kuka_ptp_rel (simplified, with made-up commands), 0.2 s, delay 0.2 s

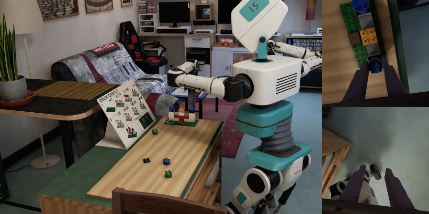R joints 134 92 -111 133 -75 108 -97, 280 -370 194, 0 0 -100, -63 -78 0, 44. L joints 92 15 -90 78 -88 91 89, 510 43 111, 0 0 -100, 44 -90 0, 30. Torso joints 331. Base. Camera -897 1406 803, 74 -59 -33, -64 -77 -4

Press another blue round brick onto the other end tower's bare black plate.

L: PTP_REL {A1 -0.41, A2 -0.02, A3 -0.24, A4 -0.01, A5 -0.30, A6 -0.42, A7 0.00}
L: GRIP(0.5)
